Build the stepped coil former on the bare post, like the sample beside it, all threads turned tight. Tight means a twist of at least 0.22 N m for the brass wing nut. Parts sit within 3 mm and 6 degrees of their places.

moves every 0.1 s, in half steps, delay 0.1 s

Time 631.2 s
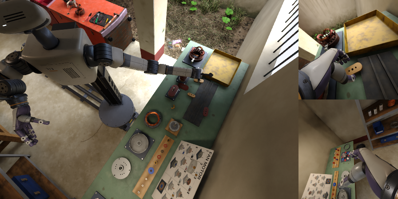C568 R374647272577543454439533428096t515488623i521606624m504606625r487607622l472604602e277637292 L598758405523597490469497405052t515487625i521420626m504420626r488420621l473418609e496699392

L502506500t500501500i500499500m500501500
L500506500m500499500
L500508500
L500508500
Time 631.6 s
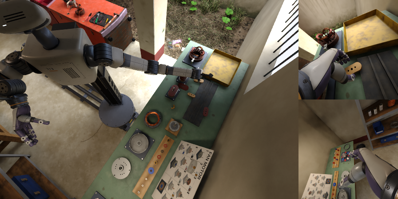C568 R374647272577543454439533428096t515488623i521606624m504606625r487607622l472604602e277637292 L598759405523597490469497405049t515485624i521421625m504421625r488420621l473418609e496698392

L500508500
L500508500
L500510500
L500510500
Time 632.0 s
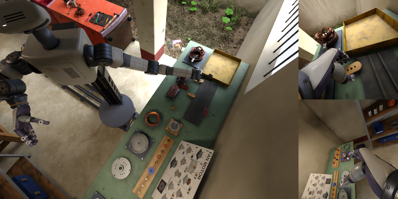C568 R374647272577543454439533428096t515488623i521606624m504606625r487607622l472604602e277637292 L598761405523597490469497405050t515486624i521421625m504421625r488420621l473418609e497698391

L500516500
L500518498
L500518498
L500512498
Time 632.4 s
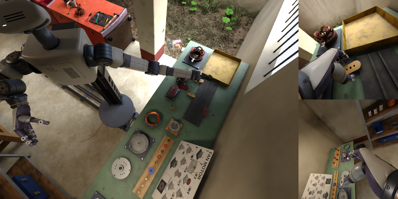C568 R374647272577543454439533428096t515488623i521606624m504606625r487607622l472604602e277637292 L598764404523597490469497405050t515486624i521421625m504421625r488420621l473418609e497698390

L500508500
hold
hold
hold
Lt500488500i500512500m500512500r500512500l500512500
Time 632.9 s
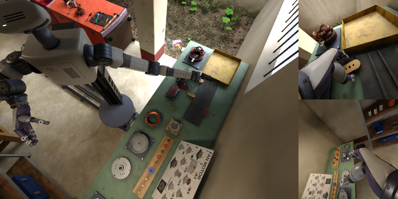C568 R374647272577543454439533428096t515488623i521606624m504606625r487607622l472604602e277637292 L598765404523597490469497405050t515486624i521421625m504421625r488420621l473418609e498697389

L500502500t500495500i500503500m500501500r500506500l500506500
Lt500496500i500504500m500503500r500503500l500503500
L500500500t500496500i500505500m500505500r500504500l500504500
L500488500i500506500m500505500
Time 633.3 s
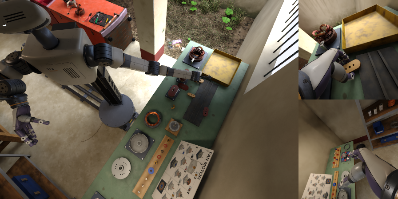C568 R374647272577543454439533428096t515488623i521606624m504606625r487607622l472604602e277637292 L598765404523597490469497405039t515480625i521426626m504425625r488426621l473424609e498697389

L498476500502504500500i500505500m500505500
L494460498502512500500t500496499m500500499r500505500l500505500
L486452496500522502500t500489497i500506498m500502499
L476446492500532502500t501482495i500509497m500504499r500502500
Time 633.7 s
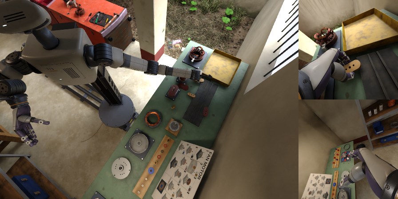C568 R374647272577544454439533428096t515488623i521606624m504606625r487607622l472604602e277637292 L597759404522597489462498407031t516477624i521431626m504430625r488432622l472432609e494700393

L468450488502540502500t501481495i500510497m500504499r500503499
L462454482502544502500t501481495i500511497m500505499l500501500e446522560
L460460480502544502500e450514558
L458464478500542502500l500501500
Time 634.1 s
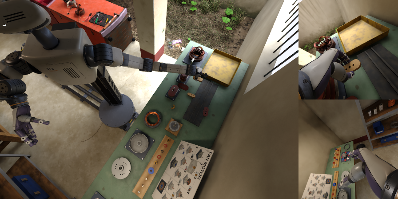C568 R374647272577543454439533428096t515488623i521606624m504606625r487607622l472604602e277637292 L591751401518597486442499419029t516475624i521431625m504431625r487432622l472433609e486704401

L454466478500542502500t500481495
L454468478502544502500
L454468476502544502500
L454470476502544502500
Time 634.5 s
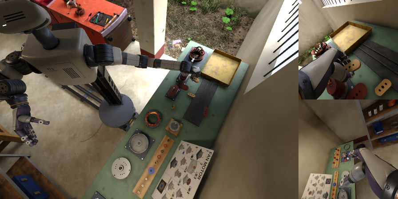C568 R374647272577543454439533428096t515488623i521606624m504606625r487607622l472604602e277636292 L581744396511598483419499441029t516475624i521431625m504431625r487432622l472434609e475706413

L452472476502544502500
L450474476502542502500
L450474474502542500500
L450476474502542500500t499482496e468480546
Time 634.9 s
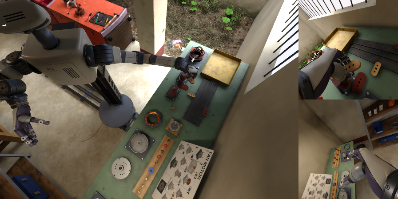C568 R374647272577543454439533428096t515488623i521606624m504606625r487607622l472604602e277636292 L573739392506598482407499462029t516475624i521431625m504431625r487432622l472434609e470705419

L450478476502544500500e470478546
L450478476502544502500
L448480474500544502500t499483495i500510498m500504499
L448480472500544500500t499485496i500509498m500503499
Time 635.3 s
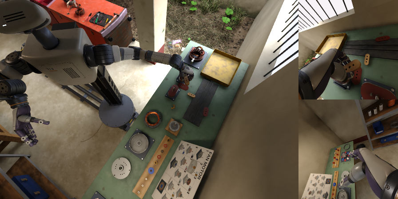C568 R374647272577543454439533428096t515488623i521606624m504606625r487607622l472604602e277637292 L563735387501599483400499490029t516475625i521431625m504431625r487432622l472434609e464701427

L448484472502542500500t499486496i500508498
L448484472502542500500t499487497
L448488472502542500500i499507499
L446494474502544500500e478486520
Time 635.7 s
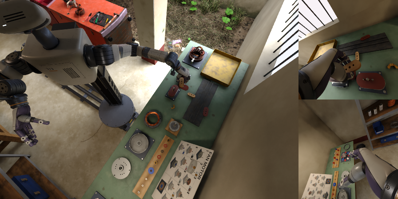C568 R374647272577543454439533428096t515488623i521606624m504606625r487607622l472604602e277637292 L553732382496599485402499518029t515476624i521432625m504431625r487432622l472434609e460697434

L448500474502544500500t500485496i500508498e474506504
L452512476502540498500e476512498
L462522478500536498500t500487497i500507498e482508500
L474526486500526500500
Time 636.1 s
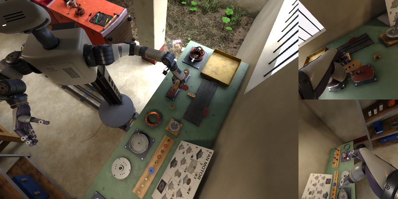C568 R374647272577543454439533428096t515488623i521606624m504606625r487607622l472604602e277636292 L543732377494599488410500544029t515476624i521432625m504431625r487432622l472434609e455697435

L488522494500516500500t500486496i499508498
L496514498t500485496
L498508500500504500500
Lt500483496i500509498m501504499
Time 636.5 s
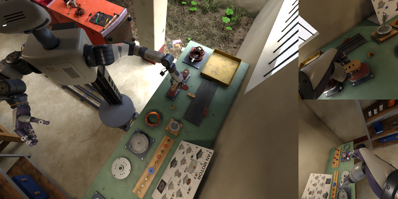C568 R374647272577543454439533428096t515488623i521606624m504606625r487607622l472604602e277637292 L540736376493599489416500554029t515476624i520431625m504431625r487432622l472434609e453697436

Lt500482496i500510498
hold
hold
Lt500484496i500509498
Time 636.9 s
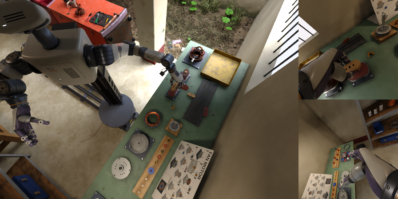C568 R374647272577543454439533428096t515488623i521606624m504606625r487607622l472604602e277637292 L540736376493599489416500554029t515475624i520431626m504431625r487432622l472434609e453697436

Lt499486497m500503499
Lt499487497i500508498
Lt499488497i500507498
Lt499489497
L500502498i500506499m500502499
L500504498500502500500t500488497
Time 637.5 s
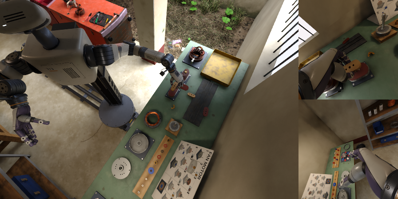C568 R374647272577543454439533428096t515488623i521606624m504606625r487607622l472604602e277637292 L540736376493599489416500554030t515476624i521432625m504431625r487432622l472434609e453697436

L500508498502504500500t500484496i500508498m500503499
L502510498502504498500t500483496i500509498m500504499r501503499
L502512498502504498500t500482496i500510498m500505499l500501500
L500514500
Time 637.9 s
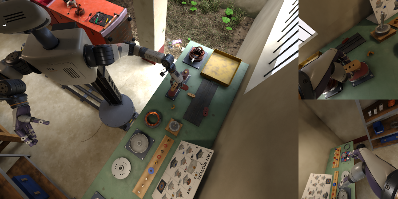C568 R374647272577543454439533428096t515488623i521606624m504606625r487607622l472604602e277637292 L541738375493599490417500556029t515476624i521432625m504431625r488432622l472434609e454697436

L500516500500502500500t500483496
L500518500t500485497i500509498m500504499
L500520500t500487497i500507498r500502499
L500524500t500489497m500503499
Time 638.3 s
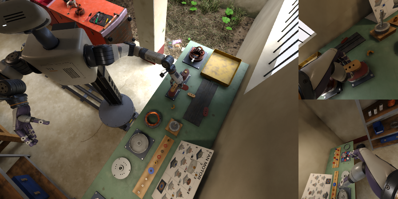C568 R374647272577543454439533428096t515488623i521606624m504606625r487607622l472604602e277637292 L541740375493599490418500557029t515476624i521432626m504432625r488432622l472435609e454698435

L500530500t500490498i500505499m500502499
L498538500t500491498r500501500
L498540500t500487497i500506498
L500536500t500486497m500503499
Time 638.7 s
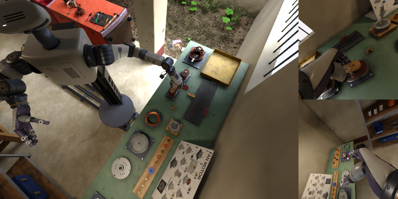C568 R374647272577543454439533428096t515488623i521606624m504606625r487607622l472604602e277637292 L540746375493599490418500557030t515477624i521432626m504431625r488432621l472435609e453700434

L500526500i499507498m500504499r500502499
L500516500t501484496i499509498r500503499
L500508500t501482496i499510498m500505499
hold
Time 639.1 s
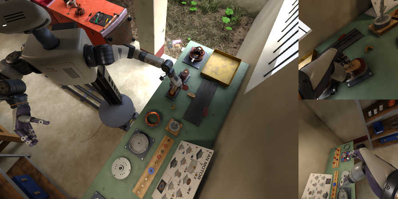C568 R374647272577543454439533428096t515488623i521606624m504606625r487607622l472604602e277637292 L540752375493599490418500557029t515476624i520432625m504432625r488432621l472435609e452701433

hold
Lt500491498i500505499m500502499r500501500
Lt500501500i500501500m500500499r501500500
Lt500503500i500498500m500498500r500498500l500498500
Lt500504500i500496500m500496500r500496500l500495500
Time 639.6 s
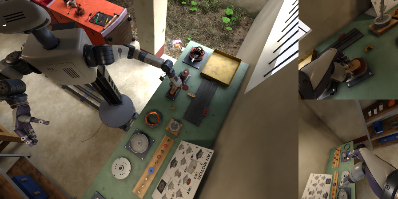C568 R374647272577543454439533428096t515488623i521606624m504606625r487607622l472604602e277637292 L540752375493599490418500557031t515477625i520431626m504431624r488432621l472435609e452701433

Lt500509500i500489500m500489501r500489500l499484500
Lt500521500i500478500m500480501r500482501l499475499
Lt500527500i500470500m500468501r500471501l497472495
Lt500525498m500470499r500474500l501481495
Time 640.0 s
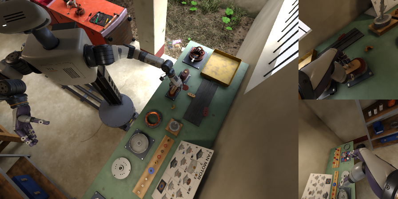C568 R374647272577543454439533428096t515488623i521606624m504606625r487607622l472604602e277637292 L540752375493599490418500557051t515487625i520420626m504421625r488421622l471419610e452701433

Lt500516498m500482499r500482499l502489495
Li501495498m500494499r500491499l502492496
Ll500494497
Lm500501500
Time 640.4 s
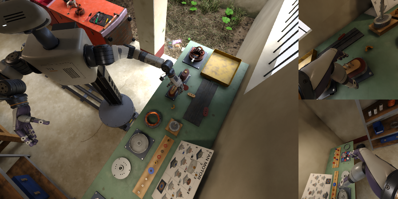C568 R374647272577543454439533428096t515488623i521606624m504606625r487607622l472604602e277637292 L540752375493599490418500557096t515512623i521398626m504393625r488395622l472399604e452701432

Li500496499
hold
hold
hold
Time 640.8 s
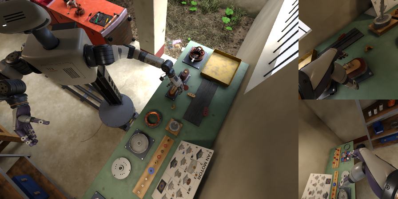C568 R374647272577543454439533428096t515488623i521606624m504606625r487607622l472604602e277637292 L540752375493599490418500557096t515513623i521395624m504393625r488393622l472396603e452701432

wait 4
L500492500
L500482500
L502462502502500498500
L508440504506498496500
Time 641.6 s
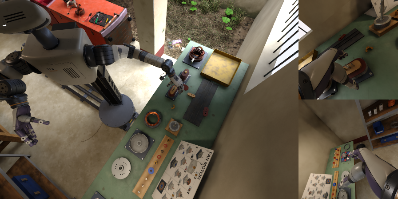C568 R374647272577543454439533428096t515488623i521606624m504606625r487607622l472604602e277637292 L541750375493599490418500557096t515513623i521394624m504393625r488393622l472396603e452701433

L522426512512496492500
L540428522516496490500
L556452534518496490500
L570486545518496490500
